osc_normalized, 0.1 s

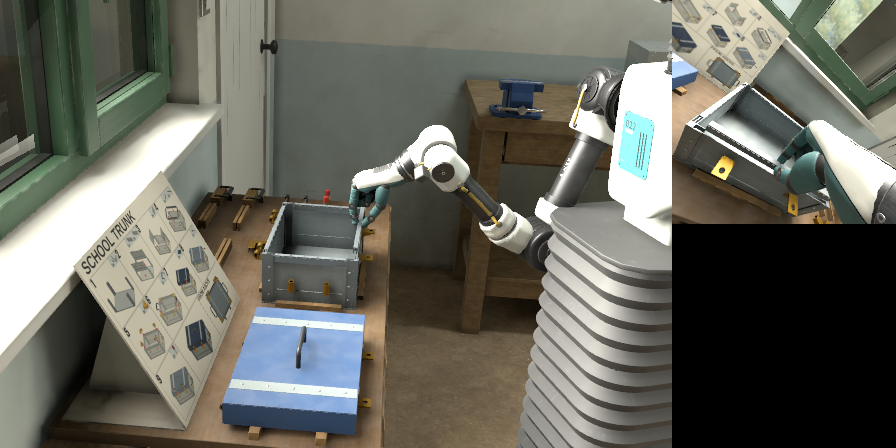R 500 -285 158, 18 -12 -98, 90 -38 21, 0, tips 15 38 124, 16 56 125, 6 45 63, -10 38 59, -21 39 54. Base. Camera 972 1138 765, -26 -89 -38, -96 26 4

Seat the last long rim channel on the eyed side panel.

[0.000, 0.000, 0.000, 0.000, 0.000, 0.000, 0.99, 0.000, 0.000, 0.000, 0.000, 0.000, 0.000, 0.000, 0.000, 0.000, 0.000, 0.000, 0.000, 0.000, 0.000, 0.000, 0.000, 0.000, 0.000]
